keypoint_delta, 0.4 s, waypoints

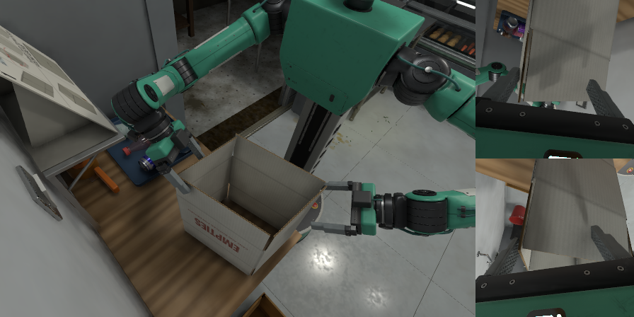R -66 528 353, 56 78 -27, 23 17 96, 108. L 248 538 280, -84 47 27, -32 -1 -95, 104. Base. Camera 1667, 7 79 60, 100 -9 0

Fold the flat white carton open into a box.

R504511503500492497516488483 L460505510500500500500500500 B501500501
